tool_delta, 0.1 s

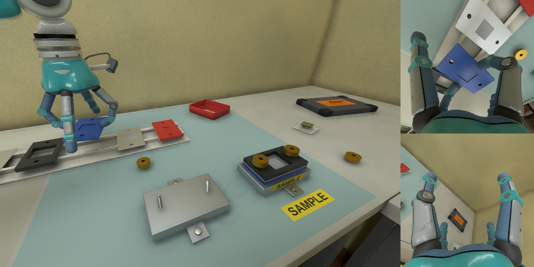R 339 -222 229, -40 24 89, 90 -7 43, 126, tips 0 -73 123, 72 0 123, 0 72 123, -72 0 123. L -226 156 312, 0 100 -1, 96 0 28, 49, tips 0 32 114, 86 0 117, 0 -30 112, -86 0 117. Base. Head -6 29. Camera 219, 0 48 88, 100 0 0

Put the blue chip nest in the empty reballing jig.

R500500500 L484512486500500518485t500494497i497500502m500507497r503500502 B500500500
